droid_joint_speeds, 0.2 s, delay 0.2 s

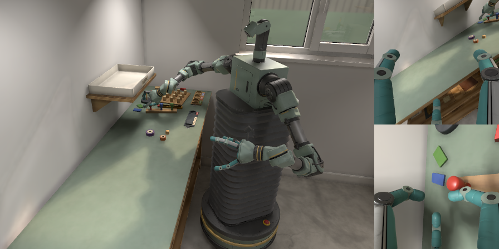R joints 43 68 -62 108 47 -92 -44, 523 -529 75, 54 -53 -65, -26 63 -73, 47, tips 0 -32 132, 27 15 132, -27 15 132. L joints -12 42 39 119 -93 78 -155, 408 358 240, 68 -71 -18, -71 -70 4, 142, tips 0 82 147, 71 -41 147, -71 -41 147. Torso joints 375. Base. Camera 873 1199 875, -31 -82 -48, -94 35 2

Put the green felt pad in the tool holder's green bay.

[0.11, -0.13, 0.03, -0.63, 0.20, -0.05, -0.18, 0.67, 0.000, 0.000, 0.000, 0.000, 0.000, 0.000, 0.000, 0.000, 0.000, 0.00, 0.00, 0.00, 0.00, 0.00, 0.00, 0.00, 0.00, 0.000, 0.000, 0.000, 0.000, 0.000, 0.000, 0.000, 0.000, 0.000, 0.000, 0.000, 0.000, 0.00]
